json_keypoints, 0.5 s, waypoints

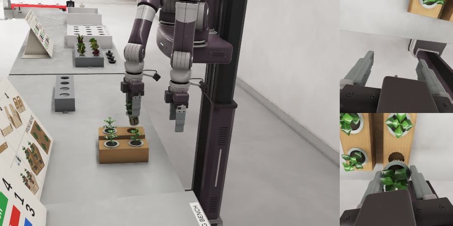R 286 265 149, 0 -1 -100, 27 -96 0, 53. L 151 428 169, 0 -1 -100, 0 -100 1, 87. Base. Camera 432 1562 704, -20 -90 -39, -98 19 7
{"right": {"points": [286.5, 266.0, 268.7, 276.5, 300.7, 148.5, 296.0, 230.0, 148.9]}, "left": {"points": [151.3, 428.7, 288.9, 151.5, 374.4, 169.4, 151.5, 481.1, 168.5]}, "base": [0.0, 0.0, 0.000]}

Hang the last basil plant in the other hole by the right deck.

{"right": {"points": [284.6, 264.8, 201.5, 275.0, 298.3, 81.4, 293.8, 230.1, 81.7]}, "left": {"points": [150.4, 428.7, 289.1, 150.7, 374.4, 169.5, 150.6, 481.1, 168.6]}}
